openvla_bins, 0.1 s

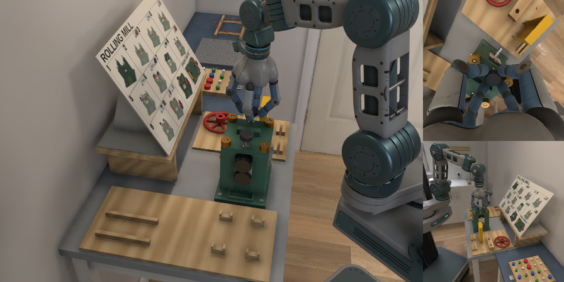R 106 -81 1127, -1 77 64, 94 22 -25, 31, tips 0 -26 157, 25 0 157, 0 23 157, -25 0 157. Base. Camera 849, 0 -77 -63

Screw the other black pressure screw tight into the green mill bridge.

128 128 128 128 101 106 52 128 128 128 128 128 128 128 128 128 128 128 128 128 128 128
